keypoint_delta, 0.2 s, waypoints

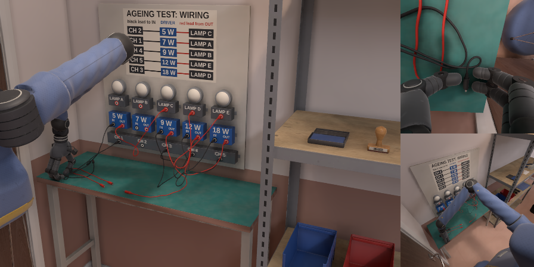R -637 814 1805, -8 100 4, -42 0 -91, 19, tips 0 -22 158, 15 19 159, -15 20 160. Base. Camera 817, 0 32 95, 100 0 0

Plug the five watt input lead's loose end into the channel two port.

R503506498497500496501500504t500504501i500499503m500496501 B500500500
